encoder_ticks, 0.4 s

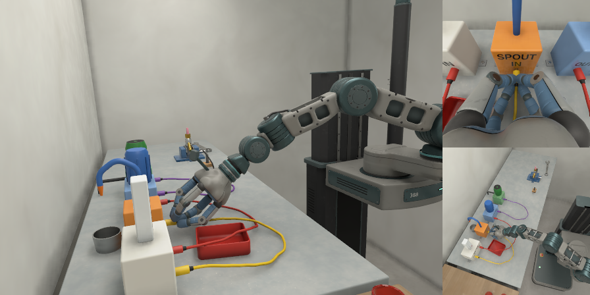R joints -6 116 62 61 -12 5 126, 46 -675 51, -7 -80 -59, -67 47 -57, 9, tips 0 -11 158, 12 0 159, 0 18 158, -17 0 158. Torso joints 583. Base. Camera 810 -819 391, -92 33 -21, 34 94 -6
1984,3368,2750,2738,1906,2102,3485,9,0,-11,158,12,0,159,0,18,158,-17,0,158,583,0,0,2048

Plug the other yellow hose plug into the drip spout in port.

1990,3362,2751,2733,1906,2105,3486,0,0,-2,154,-1,0,153,0,7,153,-6,0,153,583,0,0,2048
